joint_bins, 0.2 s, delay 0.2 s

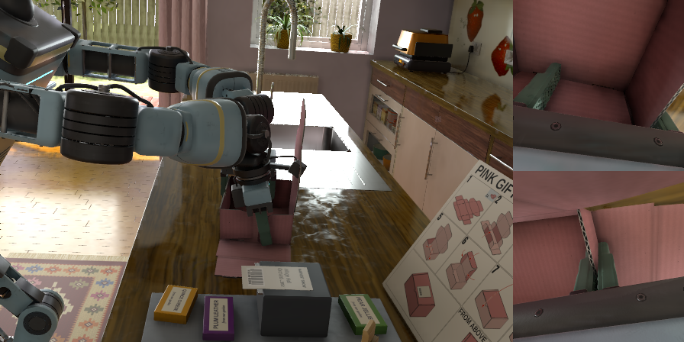R joints 122 30 -102 83 80 -70 55, 635 -170 808, 25 1 -97, 1 -100 -1, 2. L joints 119 1 -97 57 88 -85 -39, 605 9 807, 2 7 -100, -100 9 -1, 89. Torso joints 341. Base. Camera 542 -1144 1270, 6 95 -32, 100 -5 7

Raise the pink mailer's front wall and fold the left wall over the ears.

128 128 128 127 128 128 127 0 126 127 128 127 127 129 127 204 128 128 128 128
